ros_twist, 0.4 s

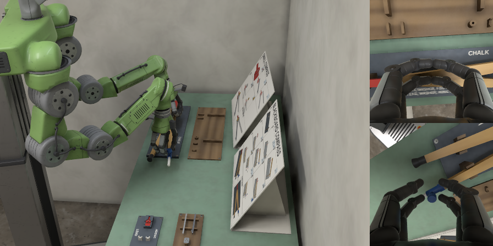R 415 25 67, 0 0 -100, 65 76 0, 28, tips 18 -22 147, 18 22 147, -18 22 146, -18 -22 146. L 504 305 45, 29 -12 -95, -36 -93 1, 0, tips 18 8 130, 18 -5 130, -18 -6 129, -18 7 129. Base. Camera 292 -1435 1035, 12 85 -51, 99 -16 -4

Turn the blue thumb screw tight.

right_twist: {linear: {x: -0.005, y: -0.034, z: 0.001}, angular: {x: 0.02, y: 0.00, z: 2.08}}
right_gripper: {position: 0.028}
right_thumb: {thumb_x: 0.000, thumb_y: 0.000, thumb_z: 0.000}
right_index: {index_x: 0.000, index_y: 0.000, index_z: 0.000}
right_middle: {middle_x: 0.000, middle_y: 0.000, middle_z: 0.000}
right_ring: {ring_x: 0.000, ring_y: 0.000, ring_z: 0.000}
left_twist: {linear: {x: 0.000, y: 0.000, z: 0.000}, angular: {x: 0.00, y: 0.00, z: 0.00}}
left_gripper: {position: 0.000}
left_thumb: {thumb_x: 0.000, thumb_y: 0.000, thumb_z: 0.000}
left_index: {index_x: 0.000, index_y: 0.000, index_z: 0.000}
left_middle: {middle_x: 0.000, middle_y: 0.000, middle_z: 0.000}
left_ring: {ring_x: 0.000, ring_y: 0.000, ring_z: 0.000}
cmd_vel: {linear: {x: 0.000, y: 0.000}, angular: {z: 0.000}}
